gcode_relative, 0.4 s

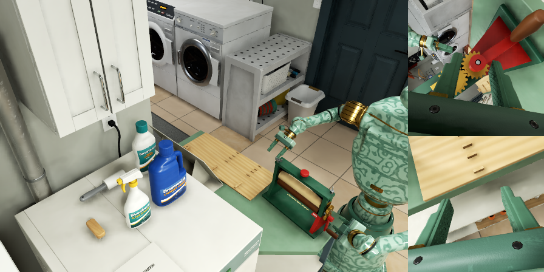R 240 -531 875, 74 -16 -65, -21 -98 1, 62. L 477 -26 930, -53 -71 -47, 71 -7 -70, 36. Base. Camera 1530 198 2098, -56 -56 -61, -71 70 1

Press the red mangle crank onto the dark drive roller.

T2 G91 G1 X6.7 Y34.9 Z50.4
